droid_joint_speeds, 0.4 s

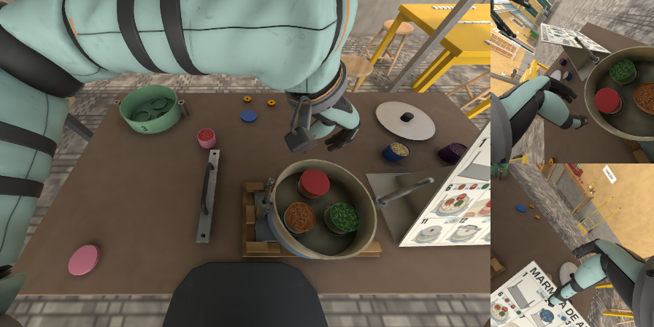R joints 71 140 -34 111 156 -78 23, 399 -411 337, -1 0 -100, 99 17 -1, 81, tips 13 -10 103, 18 89 104, 3 90 105. L joints 116 33 -65 108 110 -75 44, 395 -133 197, 6 3 -100, -16 99 2, 38, tips 13 -14 105, 18 -64 105, 3 -65 105. Torso joints 128. Base. Head 0 43. Camera 220 -2 435, 51 0 -86, 0 -100 0

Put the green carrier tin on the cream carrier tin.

[0.00, 0.00, -0.01, 0.00, 0.00, 0.00, 0.00, 0.00, 0.000, 0.000, 0.000, 0.000, 0.000, 0.000, 0.000, 0.000, 0.000, -0.26, 0.31, -0.02, -0.61, 0.59, -0.70, -1.44, 0.53, 0.000, 0.000, 0.000, 0.000, 0.000, 0.000, 0.000, 0.000, 0.000, 0.000, 0.000, 0.000, 0.000, 0.00, 0.00]
